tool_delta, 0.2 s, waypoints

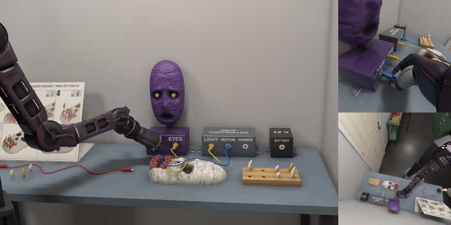R -79 546 1408, 11 84 53, 98 0 -20, 6, tips 12 26 104, 13 52 105, 5 37 53, -9 36 47, -18 35 43. Base. Camera 1390, -1 28 96, 100 5 0

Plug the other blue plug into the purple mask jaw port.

R491501495500500499502t500499500i500501500m500499504r500498504l500500502 B500500500
